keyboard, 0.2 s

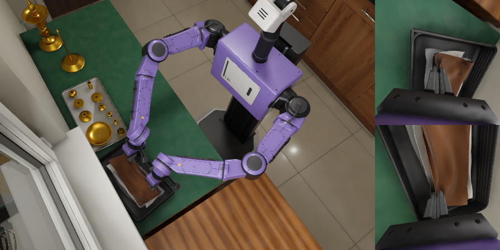R -174 1297 410, -23 95 -20, -72 -31 -62, 3. L -66 1296 283, -23 95 -20, -72 -31 -62, 5. Base. Camera 1335, 6 91 41, 100 -7 0

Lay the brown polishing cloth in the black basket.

R> d1 r1 s1 l1 z15 L> r1 z13
